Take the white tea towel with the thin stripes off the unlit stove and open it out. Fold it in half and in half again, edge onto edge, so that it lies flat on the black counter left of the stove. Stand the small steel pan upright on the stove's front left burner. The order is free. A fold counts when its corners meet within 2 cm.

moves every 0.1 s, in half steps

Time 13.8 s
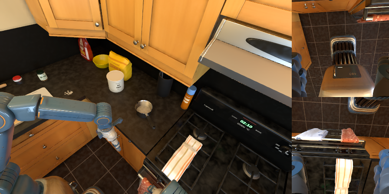C548 R523666257500600500426500567115t500428616i515570617m485570617e465593209 L461674328500600500574500433115t500572616i515429617m485429617e390595308

hold
R509506505504502500500t500505500i500494500m500494500
R521516512511508504500t500511500i500488500m500488500
R539528522517514508500t500511500i500489500m500489500
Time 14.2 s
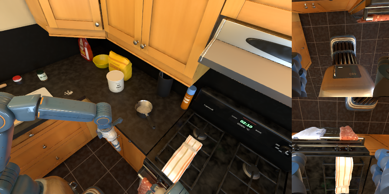C548 R526669259498600505429495570104t500435617i515562618m485562618e467594210 L461674328500600500574500433115t500572616i515429617m485429617e390595309

R554540530524518509500t500510499i500490499m500490499
R560546534528520509500t500510499i500490499m500490499
R562546535528522509500t500511500i500489500m500489500
R563546537528522509500t500511500i500488500m500488500
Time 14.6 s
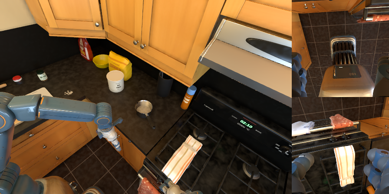C548 R539679267493596526442475577080t500448616i515550618m485550618e478600215 L461674328500600500574500433115t500572616i515429617m485429617e390595308

R563548537528522509500t500512500i500488500m500488500
R563548537531522510500t500511500i500488500m500488500
R562548535531522510500t500512500i500488500m500488500
R562548535528522509500t500507500i500495500m500495500 L499498498
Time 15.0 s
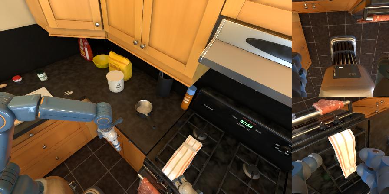C548 R552688274491589545456456578057t500459616i515539618m485539618e491612218 L461674328500600500574500433115t500572616i515429617m485429617e390595308

R563548537528522509500t500509498i500493499m500493499
R558546539531522510500t500503500i500497500m500497500
R553548537531522510500t500505499i500496499m500496499
R548552542526518508500t500514495i500488496m500488496
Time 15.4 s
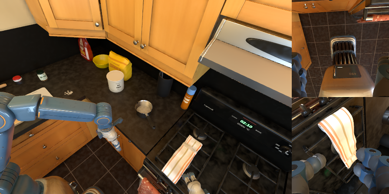C548 R566701283494575566475435571044t500467615i515533617m485533617e502628219 L461674328500600500574500433115t500572616i515429617m485429617e390595308

R538558549520514504500t500501500i500498500m500498500
R525566559512510503500t500505499i500495499m500495499
R512572565t500495502i500503502m500503502
R501564559
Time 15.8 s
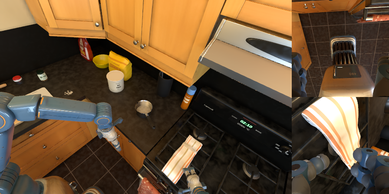C548 R571716296496569572480429567036t500470615i515529617m485529617e509645225 L461674328500600500574500433115t500572616i515429617m485429617e390595308

R496546544
R496526526
hold
hold
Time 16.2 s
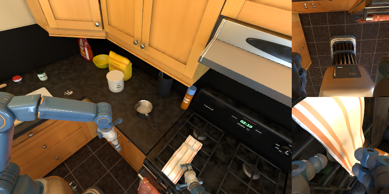C548 R571721301497569572480429567041t500467616i515531618m485531618e509651230 L461674328500600500574500433115t500572616i515429617m485429617e390595308

hold
hold
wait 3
R500510509
R499522518
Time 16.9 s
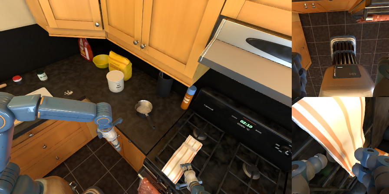C548 R571722302497569572480429567041t500467616i515531618m485531618e510652230 L461674328500600500574500433115t500572616i515429617m485429617e390595308

R499528522
R497530523
R496534526
R495530522t500498501
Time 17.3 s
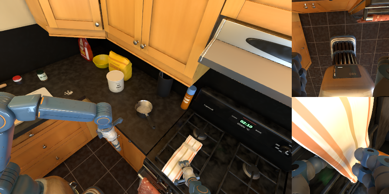C548 R571728308496570571479430568041t500468616i515531618m485531618e510658235 L461674328500600500574500433115t500572616i515429617m485429617e390595308

R497512512
R497500503t500499500
hold
hold
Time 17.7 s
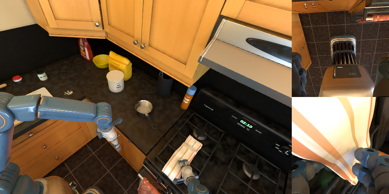C548 R570728309497569572480429567042t500467616i515531618m485531618e509660236 L461674328500600500574500433115t500572616i515429617m485429617e390595308

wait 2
Rt500501500i500498500m500498500 Lt500499500i500502500m500502500
Rt500505500i500495500m500495500 Lt500493500i500507500m500507500
Ri500495500m500495500 Lt500488500i500512500m500512500
Rt500505500i500494500m500494500 Lt500489500i500511500m500511500
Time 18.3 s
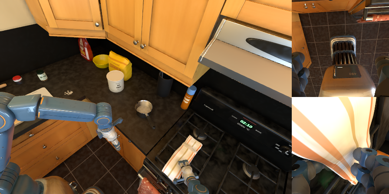C548 R570728309497569572480429567036t500470616i515528618m485528618e509660236 L461674328500600500574500433107t500566616i515436618m485436618e390595308

Rt500505500i500494500m500494500 Lt500489499i500511499m500511499
Rt500505500i500494500m500494500 Lt500489499i500511499m500511499
Rt500505500i500494500m500494500 Lt500489500i500511500m500511500
Rt500505500i500494500m500494500 Lt500488500i500512500m500512500
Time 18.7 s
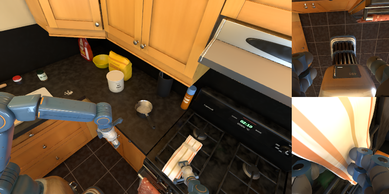C548 R570728309497569572480429567024t500475616i515522618m485522618e509660236 L461674328500600500574500433081t500552616i515449617m485449617e390595308

Rt500505500i500494499m500494499 Lt500488500i500512500m500512500
Rt500505500i500493499m500494499 Lt500488500i500512500m500512500
Rt500505500i500493499m500494499 Lt500488500i500512500m500512500
Rt500505500i500493501m500494502 Lt500497500i500501500m500501500
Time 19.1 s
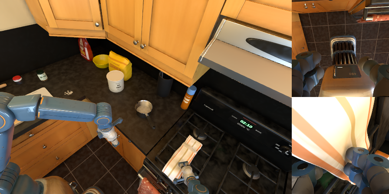C548 R570728309497569572480429567014t500480616i515517618m485516617e509660236 L461674328500600500574500433054t500539616i515462617m485462617e390595308

Rt500505500i500492502m500494503 Lt500493498i500506499m500506499
Rt500506500i500491500m500493501 Lt500496500i500504500m500504500
Rt500506499i500491498m500492498 Lt500495500i500505500m500505500
Rt500506500i501493498 Lt500499500i500501500m500501500
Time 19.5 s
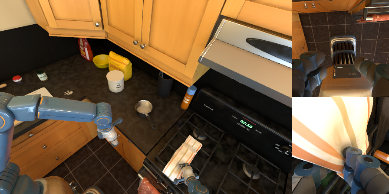C548 R570728309497569572480429567002t500486616i514512621m485510620e509660236 L461674328500600500574500433044t500534616i515467617m485467617e390595308

Rt500506499i501498499 Lt500491497i500507498m500507498
Rt500506500 Lt500499500i500501500m500501500
Rt500506499 Lt500494499i500505499m500505499
Rt500501499 Lt500503501i500499501m500499501
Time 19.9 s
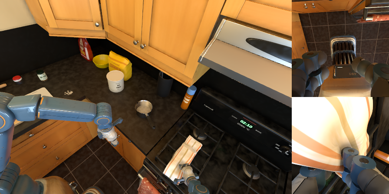C548 R571728308497569572480429567000t500489617i514510620m484508619e510660236 L461674328500600500574500433037t500530615i515470617m485470617e390595308

hold
Rt500509495i501494498m501497499 Li500499501m500499501
Rt500517490i501488494m501491495
Rt500522484i501482489m500485490
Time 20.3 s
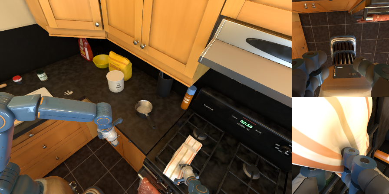C548 R571728309497569572480429567000t500490617i514510620m484508619e510660236 L461674328500600500574500433040t500532615i515470617m485470617e390595308

Ri501481489
hold
R497502503m502486491
R497482503 L499502503502502495500
R496456502 L499502503504506489500
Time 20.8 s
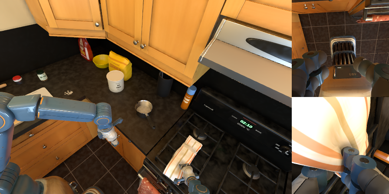C548 R571728309497569572480429567000t500492616i515510620m483506619e509659236 L461674328501600500574500432040t500532615i515470618m485470618e390595308

R492434502499502503500 L500502504506512484500
R487422501498504505500 L501504506508516479500
R487432501500510513500 L499508507509518476500
R487448501499518522500 L500508509510518473500
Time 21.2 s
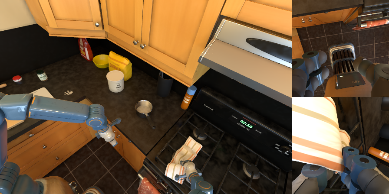C548 R568712309496570572487428569000t500492616i515510620m483507619e508647234 L461676329517598505565493424040t500532615i515470618m485470618e383593308

R487456501499520527500 L502508508511520471500
R486454502497520528500 L502508508509520472500
R483452501497522528500 L500508509510518473500
R484448503500522529500 L500508509510518473500
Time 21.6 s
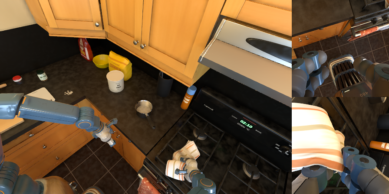C548 R565702310493570572513430570000t500492616i516509620m483507619e505639234 L462678332538592508551487415040t500532615i515470618m485470618e375592309

R481448502500520529500 L502508508509520472500
R483450501497520528500 L502508508509520472500
R481450502497520528500 L500508509509520472500
R479450503499522527500 L500508509510518473500
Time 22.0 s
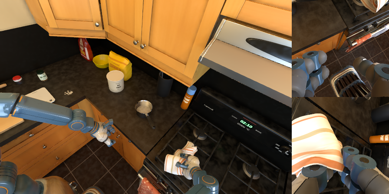C548 R561691310490569572539436566000t500492616i516509620m483507619e502632234 L462680333558581507534484407040t500532615i515470618m485470618e369592312

R478452501499520527500 L500508509510518473500
R478454501499518527500 L501508506510518473500
R472448502497516528500 L502510510510518473500
R460436503496512528500 L502510510510518473500
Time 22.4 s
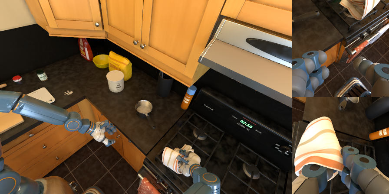C548 R556680311486567573560447560000t500492616i516509620m483507619e499625233 L463682335573568504518487403040t500532615i515470618m485470618e361598323

R448426502494508529500 L501508511509520472500
R438422500495506531500 L500506509509520472500
R434422500495506531500 L501506511509518472500
R434424500495506531500 L501508511509518472500
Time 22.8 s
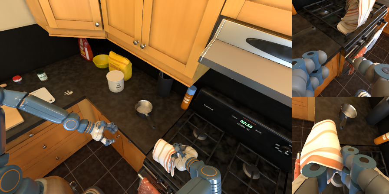C548 R544663311475566571574466558000t500492616i516509620m483507619e492615232 L463684337586551497501492400040t500532615i515470618m485470618e351615339

R434424500495504533500 L501508511508518474500
R434424500495504533500 L502506508507516477500
R436426501495504531500 L500504504506512484500
R440430499496504528500 L499504503504506489500
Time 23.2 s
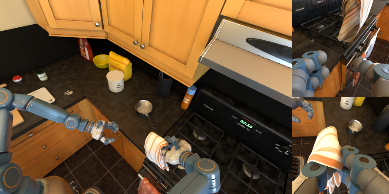C548 R529647311462561570582487556000t500492616i517509620m483507619e486608229 L463685339592537489488499401040t500532615i515470618m485470618e342635349

R453444498496504524500 L501502502502502495500
R464460499497502517500
R480478500498500510500
hold
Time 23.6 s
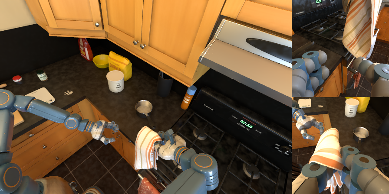C548 R521638311456558569584500554000t500492616i517509620m483507619e483605228 L463685340593534488487500401040t500532615i515470618m485470618e341638350

hold
hold
hold
hold
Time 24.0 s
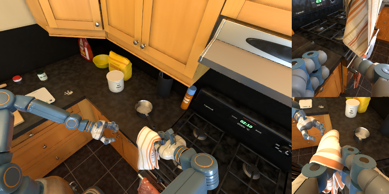C548 R521638311456558569584500554000t500492616i517509620m482507619e483605228 L463685340593534488488500401040t500532615i515470618m485470618e341638350

L498498496
hold
hold
L500500500
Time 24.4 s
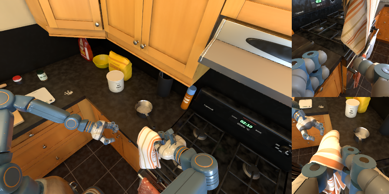C548 R521638311456558569584500554000t500492616i517509620m482507619e483605228 L463685339593535488488500401040t500532615i515470618m485470618e341637350

hold
hold
hold
hold
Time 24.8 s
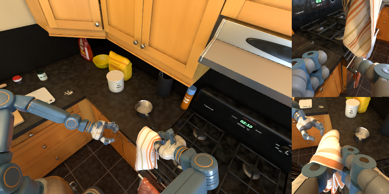C548 R521638311456558569584500554000t500492616i517509620m482507619e483605228 L463685339593535488488500401040t500532615i515470618m485470618e341637350

hold
hold
hold
hold
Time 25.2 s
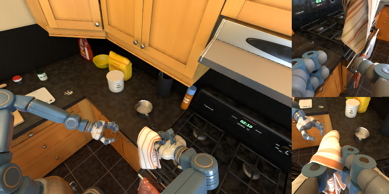C548 R521638311456558569584500554000t500492616i517509620m482507619e483605228 L463685339593535488488500401040t500532615i515470618m485470618e341637350

hold
hold
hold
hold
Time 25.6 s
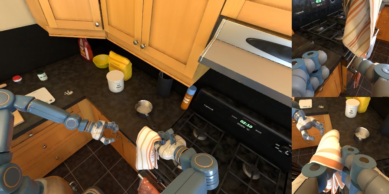C548 R521638311456558569584500554000t500492616i517509620m482507619e483605228 L463685339593535488488500401040t500532615i515470618m485470618e341637350

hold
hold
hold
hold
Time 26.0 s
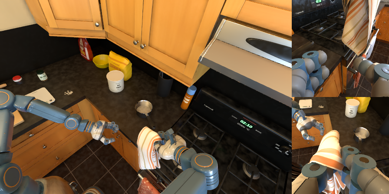C548 R521638311456558569584500554000t500492616i517509620m482507619e483605228 L463685339593535488488500401040t500532615i515470618m485470618e341637350

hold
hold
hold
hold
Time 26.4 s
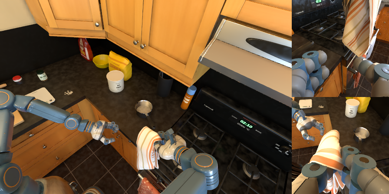C548 R521638311456558569584500554000t500492616i517509620m482507619e483605228 L463685339593535488488500401040t500532615i515470618m485470618e341637350

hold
R496484506503506501500 L502500499502496495500
R493466514505512502500 L505498497501490488500
R490450520507518501500 L506498495503484483500
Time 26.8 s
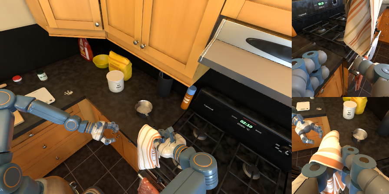C548 R521634313458556572586500550000t500492616i517509620m482507619e481603227 L464685339595531492491501400040t500532615i515470618m485470618e342637350

R488440527510524502500 L508498494504478480500e533480500
R487434530510526502500 L509498496503476479500
R488430532510526502500 L509498496503476479500
R486430533510526502500 L509498496503474479500
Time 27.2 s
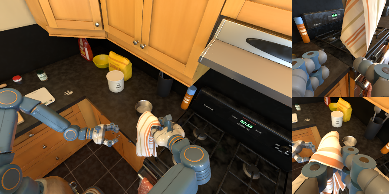C548 R518620319472550582594498533000t500492616i517509620m482507619e475598224 L466685338598515509509504400040t500532615i515470618m485470618e349636352

R486432533512526503500 L510498498505474478500
R488430532512526503500 L511498495505474478500
R488430532510526502500 L511498495505474478500
R488432532510526502500 L511498495505476478500
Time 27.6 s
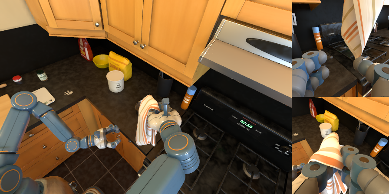C548 R515605327488543590599498514000t500492616i517509620m482507619e469594223 L468685337596498529529504404040t500532615i515470618m485470618e359647357

R488432532512526501500 L512498497503476479500
R487436530510524502500 L510498498503476479500
R489444525508522503500 L509498496504478480500
R493458519507516501500 L507500497502484486500
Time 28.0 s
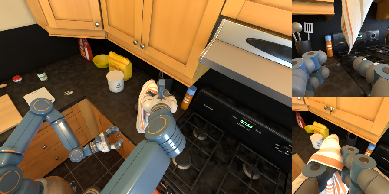C548 R513591333504536593600500495000t500492616i517509620m482507619e464592224 L471685337588483545545501411040t500532615i515470618m485470618e370662359

R494472511504510500500 L504500498500490491500
R498486505
R498496501502502499500
hold
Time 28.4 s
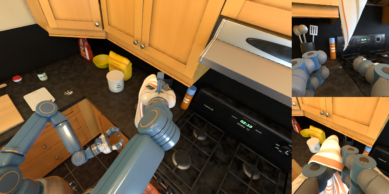C548 R512588335509534593600500490000t500492616i517509620m482507619e463592225 L471685336585479548549500413040t500532615i515470618m485470618e373665359

hold
hold
hold
L500498500
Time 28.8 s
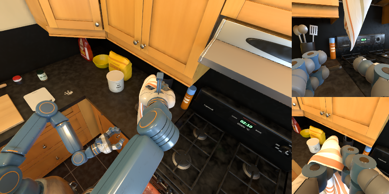C548 R512588335509534594600500490000t500492616i517509620m482507619e463592225 L471685336585479548549500413040t500532615i515470618m485470618e373665359

hold
L500498500
hold
hold
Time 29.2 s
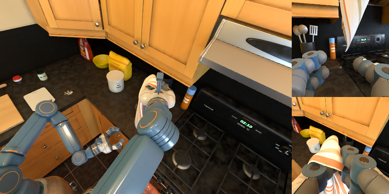C548 R512588335509534594600500491000t500492616i517509620m482507619e463592225 L471685337585479548549500413040t500532615i515470618m485470618e373665359

hold
hold
hold
hold
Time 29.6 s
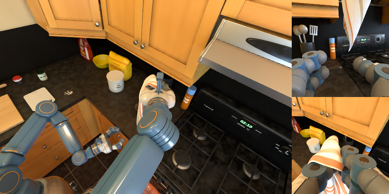C548 R512588335509534594600500491000t500492616i517509620m482507619e463592225 L471685337585479548549500413040t500532615i515470618m485470618e373665359

hold
hold
hold
hold
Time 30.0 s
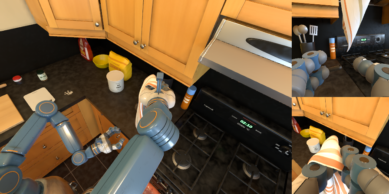C548 R512588335509534594600500491000t500492616i517509620m482507619e463592225 L471685337585479548549500413040t500532615i515470618m485470618e373665359

hold
hold
hold
hold
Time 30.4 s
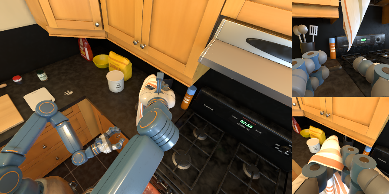C548 R512588335509534594600500491000t500492616i517509620m482507619e463592225 L471685337585479548549500413040t500532615i515470618m485470618e373665359

L520500504504506494500
L542500509507512490500
L559502513507516486500
L567502516506520484500
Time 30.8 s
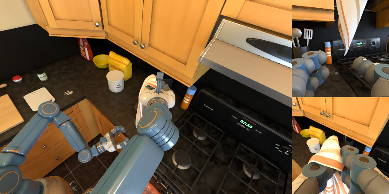C548 R512588335509534594600500490000t500492616i517509620m482507619e463592225 L480685339587472541542500409040t500532615i515470618m485470618e376667358

L561500514507518486500
L552496511506516489500
L544492510503510492500
L538490511
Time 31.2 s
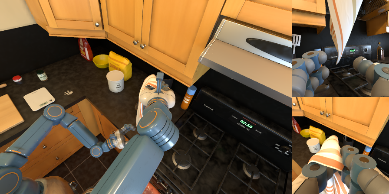C548 R512588335509534594600500490000t500492616i517509620m482507619e463592225 L492684342588463530532500405040t500532615i515470618m485470618e382670357

L534486511
L533484509
L531486510
L527488510
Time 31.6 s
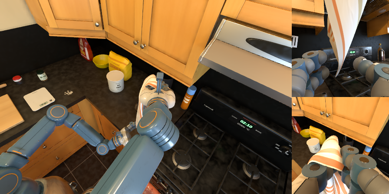C548 R512588335509534594600500490000t500492616i517509620m482507619e463592225 L500682344588462529532500405040t500532615i515470618m485470618e387669356

L515492504
hold
hold
hold
hold
